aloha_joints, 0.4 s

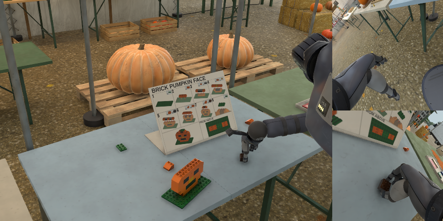R joints -42 11 10 121 -21 -87 103, 160 -419 818, 0 0 -100, -21 -98 0, 17, tips 15 24 125, 15 67 126, 6 44 74, -10 40 66, -21 39 59. L joints -60 6 5 136 6 -43 6, 186 249 865, -6 -2 -100, -100 -6 6, 96, tips 15 12 123, 21 -106 124, 4 -106 125, -13 -107 122, -28 -104 102. Torso joints 839. Base. Camera 638 711 1676, -10 -87 -48, -99 11 2
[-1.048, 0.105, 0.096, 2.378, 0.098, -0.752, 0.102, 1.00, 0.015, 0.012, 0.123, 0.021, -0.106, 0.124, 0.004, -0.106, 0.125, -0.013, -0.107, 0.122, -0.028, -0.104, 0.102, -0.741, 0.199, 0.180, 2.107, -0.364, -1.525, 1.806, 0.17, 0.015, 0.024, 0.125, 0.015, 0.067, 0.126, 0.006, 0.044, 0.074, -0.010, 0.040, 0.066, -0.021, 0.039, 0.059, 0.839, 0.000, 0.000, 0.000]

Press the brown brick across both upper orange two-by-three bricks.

[-1.048, 0.105, 0.096, 2.378, 0.098, -0.752, 0.102, 1.00, 0.015, 0.012, 0.123, 0.021, -0.106, 0.124, 0.004, -0.106, 0.125, -0.013, -0.107, 0.122, -0.028, -0.104, 0.102, -0.752, 0.214, 0.182, 2.155, -0.351, -1.561, 1.794, 0.00, 0.019, 0.060, 0.110, 0.021, 0.031, 0.109, 0.006, 0.044, 0.070, -0.010, 0.040, 0.062, -0.021, 0.040, 0.056, 0.839, 0.000, 0.000, 0.000]
